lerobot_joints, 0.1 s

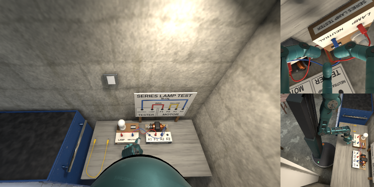R joints -19 -19 108 -17 -86 -8, 368 45 109, 68 10 -73, 58 53 62, 28, tips 0 -22 136, 19 11 137, -19 11 136. Torso joints 841. Base. Camera 109 1 955, 67 1 -74, 1 -100 0
{"j1.pos": -19.0, "j2.pos": -19.1, "j3.pos": 107.8, "j4.pos": -17.3, "j5.pos": -85.7, "j6.pos": -8.2, "grip.pos": 19, "thumb_x.pos": 0.0, "thumb_y.pos": -21.9, "thumb_z.pos": 136.4, "index_x.pos": 19.2, "index_y.pos": 11.1, "index_z.pos": 136.8, "middle_x.pos": -19.5, "middle_y.pos": 11.2, "middle_z.pos": 136.2, "t1.pos": 841.2, "forward.pos": 0.0, "left.pos": 0.0, "turn_left.pos": 0.0}

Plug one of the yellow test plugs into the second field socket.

{"j1.pos": -21.6, "j2.pos": -18.7, "j3.pos": 105.6, "j4.pos": -6.0, "j5.pos": -82.7, "j6.pos": 5.3, "grip.pos": 19, "thumb_x.pos": 0.0, "thumb_y.pos": -22.1, "thumb_z.pos": 136.7, "index_x.pos": 18.6, "index_y.pos": 11.0, "index_z.pos": 136.5, "middle_x.pos": -19.1, "middle_y.pos": 11.6, "middle_z.pos": 136.3, "t1.pos": 841.2, "forward.pos": 0.0, "left.pos": 0.0, "turn_left.pos": 0.0}
